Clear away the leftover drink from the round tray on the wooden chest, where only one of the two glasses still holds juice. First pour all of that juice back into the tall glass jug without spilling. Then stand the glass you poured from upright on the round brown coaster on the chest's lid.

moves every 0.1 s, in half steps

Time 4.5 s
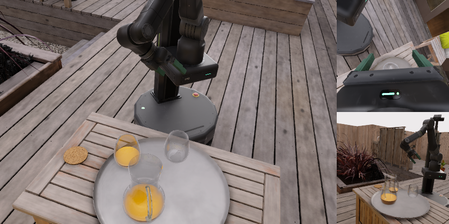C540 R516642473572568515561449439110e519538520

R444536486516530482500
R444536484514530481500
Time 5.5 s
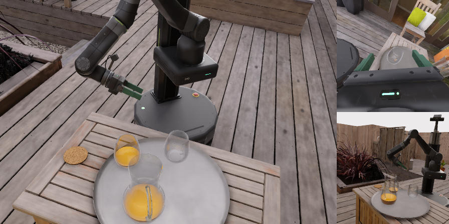C540 R486663463592534483498459409110e482567507

R445542480512528479500
R446544478511530478500
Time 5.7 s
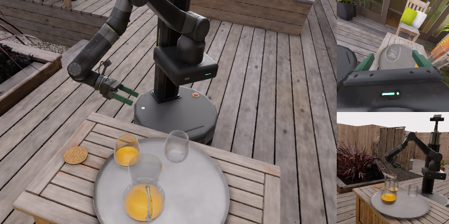C540 R480667461593528475486464408110e476575507

R446544478511530478500
R448546477511530478500
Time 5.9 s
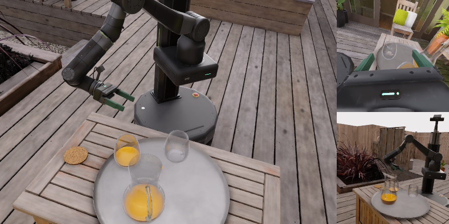C540 R474672458591521466473469409110e470582508

R451548475511530478500
R454552472511530478500
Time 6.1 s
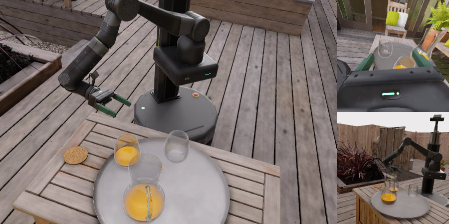C540 R469678455589515456460476411110e465589508

R458554471511530478500
R465556471511530478500
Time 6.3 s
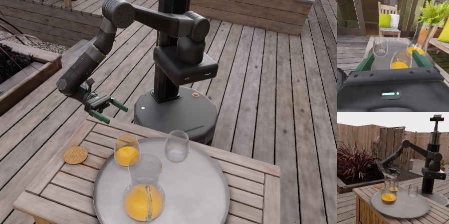C540 R464684452585510447449483415110e461597509

R472560469509530478500
R484554468508528479500
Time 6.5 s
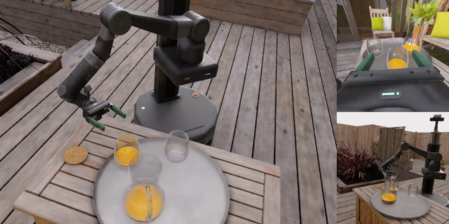C540 R461691448579505439439491421110e458605509

R495546474507526481500
R501532482506520485500
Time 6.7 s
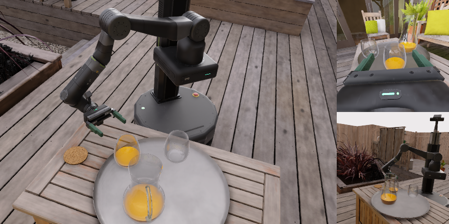C540 R461695446573501432432497427110e457610509

R503520488503512490500
R504508493501506496500
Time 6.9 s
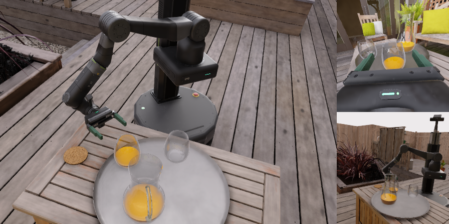C540 R461697445571500430430500429110e456612509

hold
hold
hold
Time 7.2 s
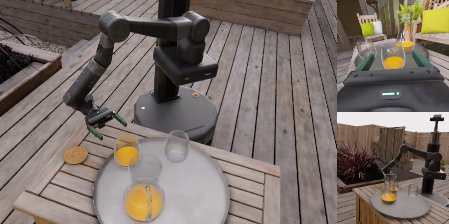C540 R461697444571500429429500429110e456612509

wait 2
R502498501
hold
R502498501
hold
R501498502
R502498501
R508500494
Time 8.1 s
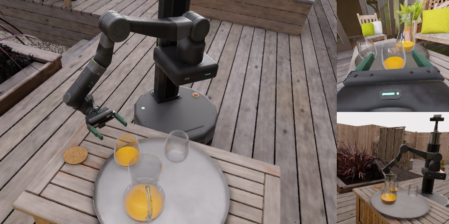C540 R462697444571500429429500429110e456612509

R517504484
R533510474
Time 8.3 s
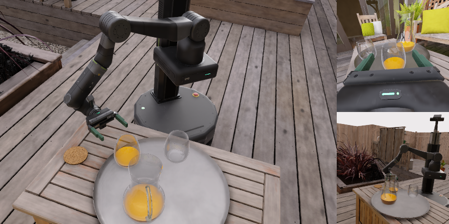C540 R463697443571500429429500429110e457612508

R542514462
R546516457
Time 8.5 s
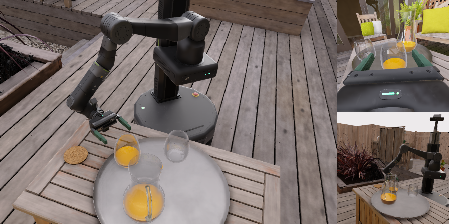C540 R468699439571500429429500429110e459613504

R546516457
R540512462
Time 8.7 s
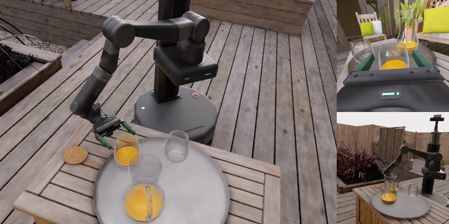C540 R472701434571500429429500429110e462614501

R534508468
R528504475
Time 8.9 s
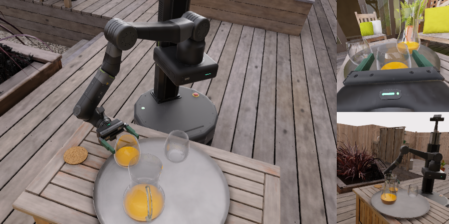C540 R476702431571500429429500429110e464615498

R522504481
R514500487
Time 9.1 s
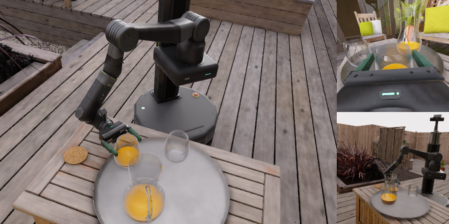C540 R479702428571500429429500429110e466616496

R509500492
hold
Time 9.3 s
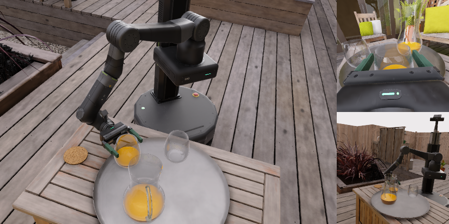C540 R480702427571500429429500429110e466616496

hold
R499498502500502500460
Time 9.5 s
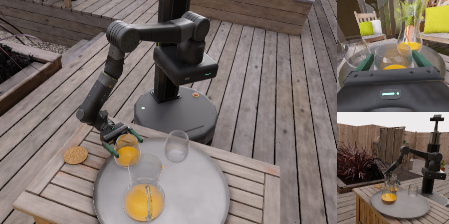C540 R480702427571500429429500429110e466616496

R499498502500500500460
R500498500500500500460
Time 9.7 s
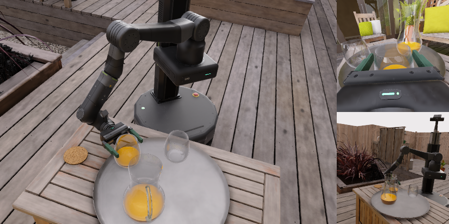C540 R480702427571500429429500429102e466616496

R502498501500500500460
R502498501500500500490
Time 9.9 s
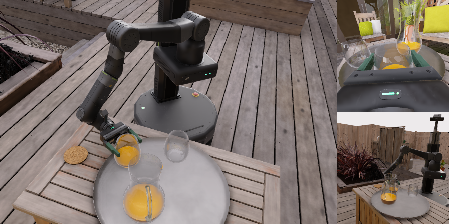C540 R480702427571500429429500429100e466616496

R502498501500500500490
R502498501500500500490
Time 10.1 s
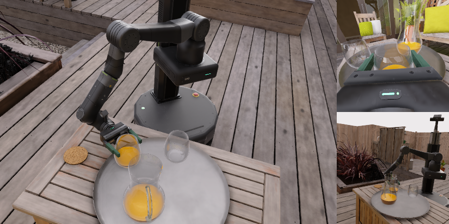C540 R480702427571500429429500429100e466616496

hold
hold
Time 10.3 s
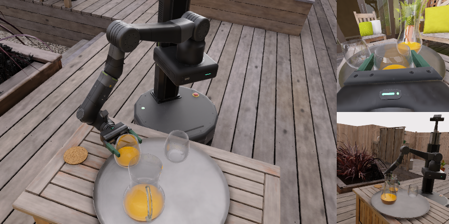C540 R480702427571500429429500429100e466616496

hold
hold
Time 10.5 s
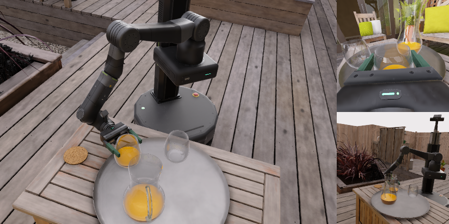C540 R480702427571500429429500429100e466616496

R500490500
R500478500
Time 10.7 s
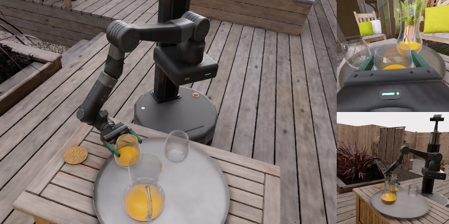C540 R480702427571500429429501429100e467615496

R499456498
R500436494498500501500
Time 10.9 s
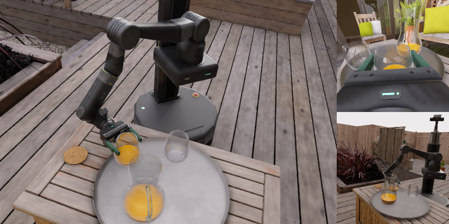C540 R480698427571500429429500429100e467612496

R497414480496502505500
R493402467493506508500
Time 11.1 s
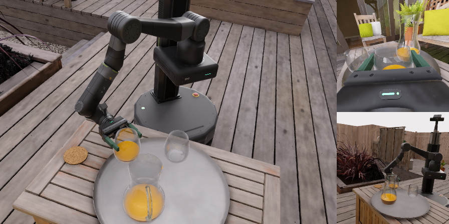C540 R479690425570501429429499430100e469604497

R487400451489512516500
R485408437485518523500
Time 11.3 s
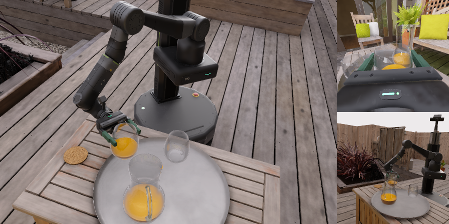C540 R478679420567502426426492433100e472596497

R484416425484520527500
R482424418484522527500
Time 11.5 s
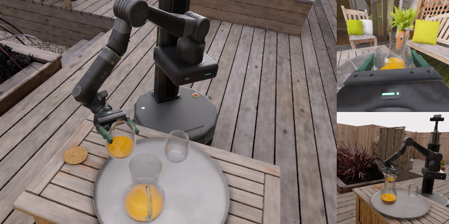C540 R476670412561504421423481440100e475589497

R482432410484522527500
R484438406484522527500
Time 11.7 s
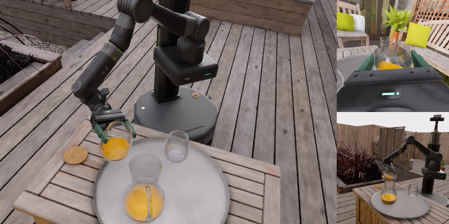C540 R474663402554504416421470447100e479585496

R485444402484522527500
R487450401486522527500
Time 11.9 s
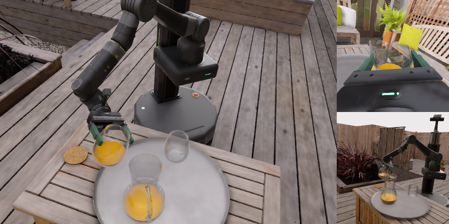C540 R473657391547504412420459456100e482583494

R492456398485522529500
R500460400484522527500
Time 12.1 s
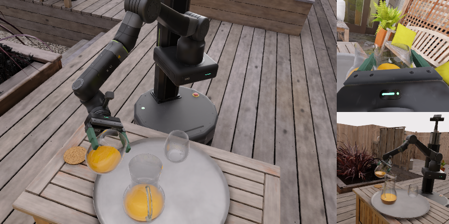C540 R472653380539504408422448464100e486584491

R512468416485520525500
R522478440488516521500
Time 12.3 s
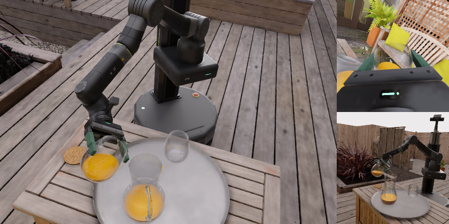C540 R473649371532502405425440473100e489585488

R523486469491512516500
R519492491495508509500
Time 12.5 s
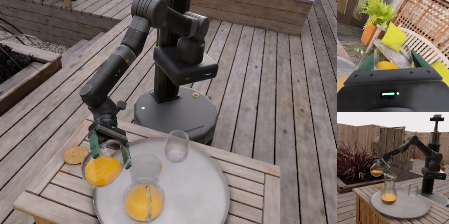C540 R475648366528501404428434479100e492585486

R510494501496504505500
hold
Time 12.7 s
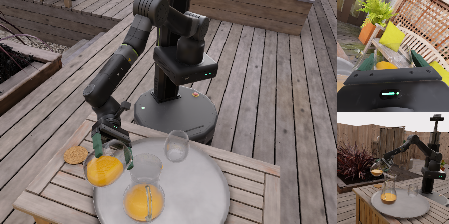C540 R477648366526500403429433481100e493584486

R501500502
hold
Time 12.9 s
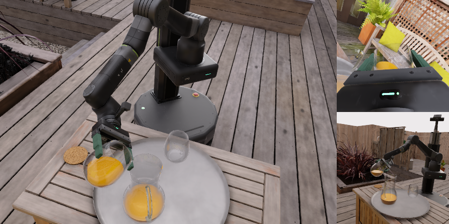C540 R477648366526500403429433481100e493584486

R503496503499500502500
R507492504498500508500
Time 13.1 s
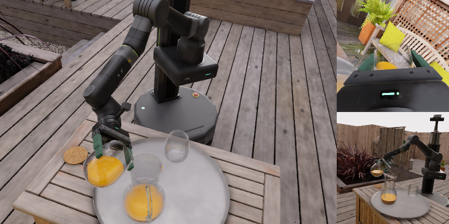C540 R477648366526500403429432481100e493584486

R513488504495500517500
R519486506492500527500
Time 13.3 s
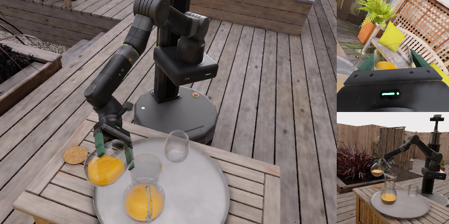C540 R478647367526500403433428482100e494583486

R524486509491500533500
R528486510490500535500
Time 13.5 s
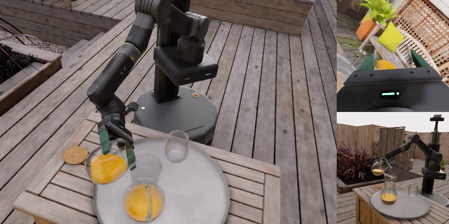C540 R480646367526500403442420485100e495581487

R529486508489500536500
R523490507491498537500
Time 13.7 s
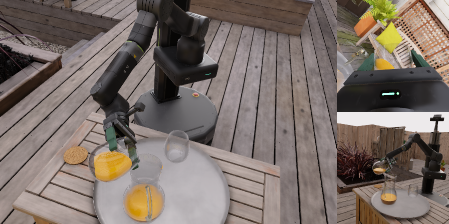C540 R483645368525500403453413488100e496579487

R517492507491498537500
R513492506491500533500
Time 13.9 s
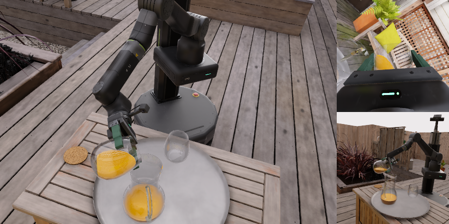C540 R485645369526500403465407490100e497578487

R511494505492500527500
R507494504494500521500
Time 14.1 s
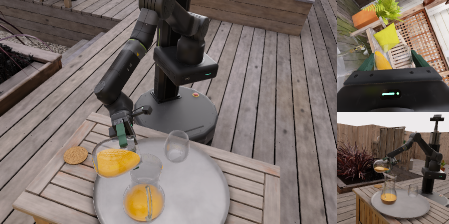C540 R486644369526500403475403493100e498577488

R505494504495500517500
R505494504496500513500
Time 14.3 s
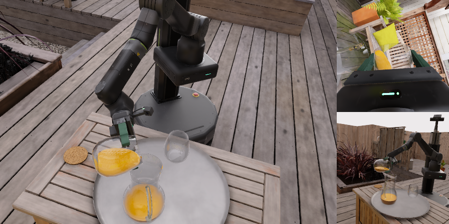C540 R487644369526500403481402495100e498577488

R505496504496500513500
R505496504496500513500
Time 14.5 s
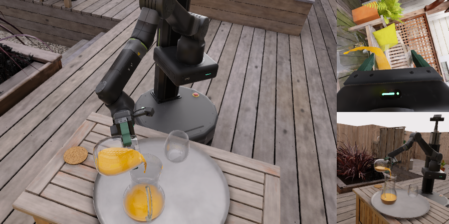C540 R487644369526500403486401496100e498577488

R506494502496500513500
R506494502496500515500
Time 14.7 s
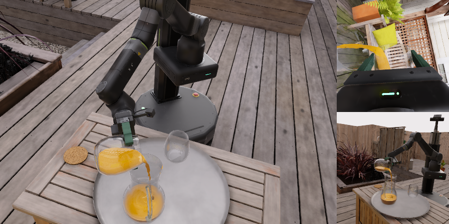C540 R488644369526500403490401497100e498577488

R505496504496500515500
R505496504496500515500
